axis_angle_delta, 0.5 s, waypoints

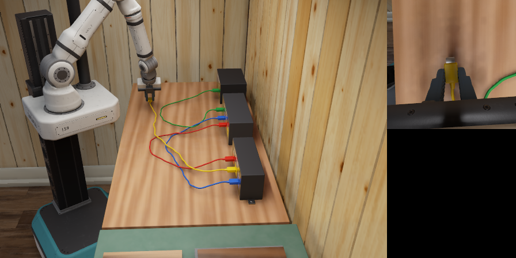R 4 437 36, -30 15 -94, 47 88 -1, 20. Base. Camera 1619 -412 935, -71 49 -51, 57 82 0

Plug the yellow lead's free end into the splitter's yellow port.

position: 10.0 1.1 7.1; rotation: 0.00 0.00 -1.00 24.0; gripper: 0.0
base: 0.0 0.0 0.0
